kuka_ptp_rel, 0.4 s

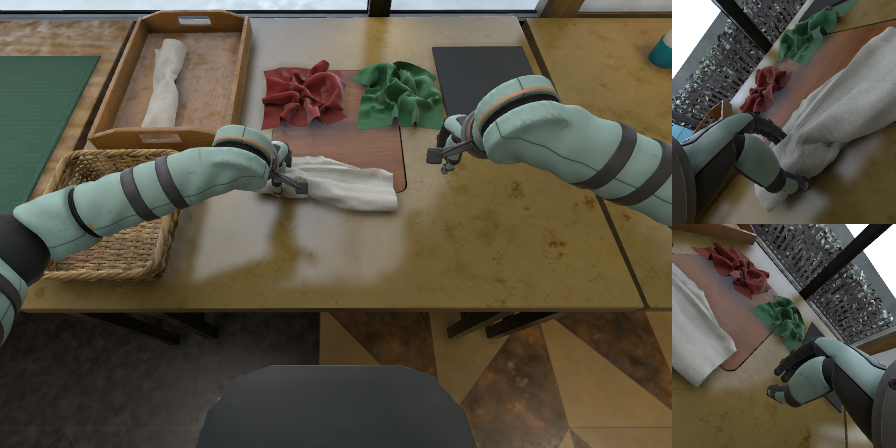R joints 55 57 -46 121 71 -102 98, 508 -180 105, -4 0 -100, 100 0 -4, 14, tips 13 26 104, 18 53 105, 3 53 105. L joints 55 41 -57 105 52 -89 91, 534 103 20, 0 0 -100, -99 10 0, 57, tips 12 -6 105, 18 -75 105, 4 -77 105. Torso joints 193. Base. Head 0 52. Camera 163 0 542, 46 0 -89, 0 -100 0

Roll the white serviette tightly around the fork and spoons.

R: GRIP(14.8)
L: PTP_REL {A1 -0.09, A2 0.00, A3 0.11, A4 0.03, A5 -0.02, A6 0.01, A7 0.25}
L: GRIP(39.9)
L: SET_thumb({thumb_x 0.0, thumb_y -1.6, thumb_z 0.1})
L: SET_index({index_x 0.0, index_y 6.5, index_z 0.2})
L: SET_middle({middle_x 0.0, middle_y 5.0, middle_z 0.1})
